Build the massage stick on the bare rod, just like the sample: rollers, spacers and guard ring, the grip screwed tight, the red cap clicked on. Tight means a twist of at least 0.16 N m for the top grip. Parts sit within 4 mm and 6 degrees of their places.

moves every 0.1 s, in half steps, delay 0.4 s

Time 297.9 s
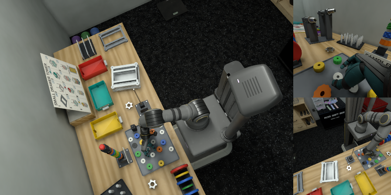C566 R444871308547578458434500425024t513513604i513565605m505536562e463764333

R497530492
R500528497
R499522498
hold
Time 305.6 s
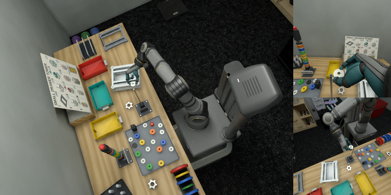C566 R430790394498577437400500502014t513521604i513558606m505537557e493736359

R498508497
R497510500
R497512500
R498514501
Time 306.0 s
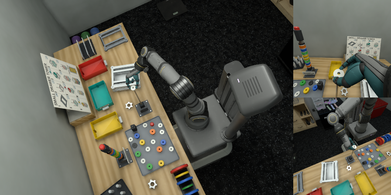C566 R430790389498577437400500502014t514521604i513558606m505537557e497734357

R500518500
R500522500
R499530498
R499540498
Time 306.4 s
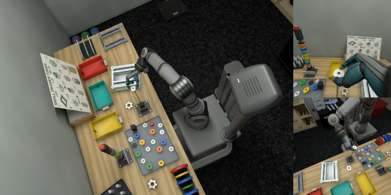C566 R430792388498577437400500502014t514521604i513558606m505537557e497734357

R499558498502500499500
R500576500e458518502
R498596501e443526506
R498614501e432536511
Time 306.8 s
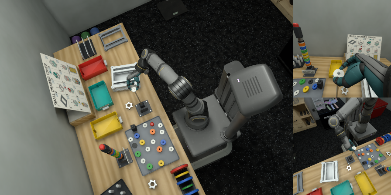C566 R430796389498577437400500502014t514521604i513558606m505537557e495735357

R500626500
R500632500
R500634500t501505499i500494498
R500632500t501506499i500493498m500500499
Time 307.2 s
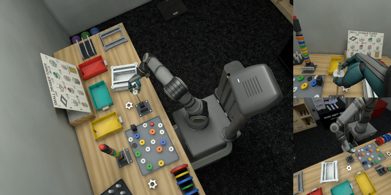C566 R430807388499578437400500502014t514521604i513558606m505537557e489738358

R500620500t500507499i500493498
R502604499t500508499m500500498e449562525
R500582500
R499562498i501493499
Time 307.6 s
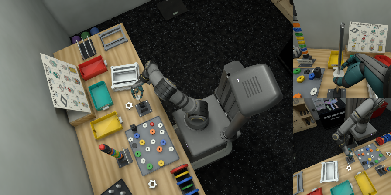C566 R430829389499578437400500502014t514521604i513558606m505537557e477746362

R499542498
R500528500t499506499i501493499
Rt499504499i501495499
Rm500500501
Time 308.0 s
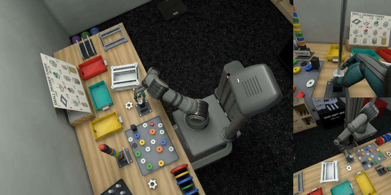C566 R430848389499578437400500502014t514521605i512558605m505537555e468757367

Rm500500502
hold
hold
Rt500502500i500497500
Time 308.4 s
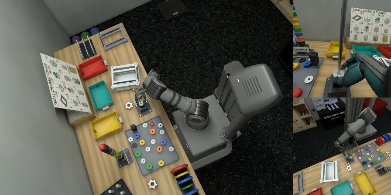C566 R430854389499578437400500502014t514521605i512558606m505537555e465761369

R498498501t501500500i500499500m500500499
R499496513t500499500i500501500
R501492529t500498500i500502500
R503488547t500498500i500502500
R508484558498500501500t499496500i500504500m500500501
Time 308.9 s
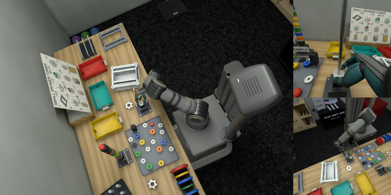C566 R430854389499578437400500502014t513520605i513558606m505537556e465761369

R514484551498498501500t499491500i500508500m500500504
R524486534497496500500i500508500m500500505
R537490508496494501500m500500505
R549494483493492500500
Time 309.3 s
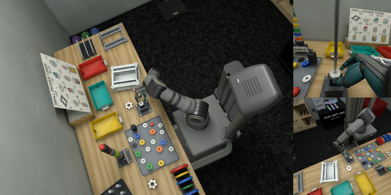C566 R430853391499578437400500502017t514519605i512560606m505537556e465761371

R562500452493488500500e505488489
R565504425490484500500m500500501
R560510400489482498500
R548512384491480497500
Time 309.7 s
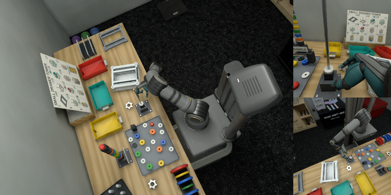C566 R434851399500577436400500500029t513511605i512568606m505537560e467762375

R531514373492478499500
R518516368494476499500e493484449
R505518367496476498500e493488444
R496520371496478498500e492492442
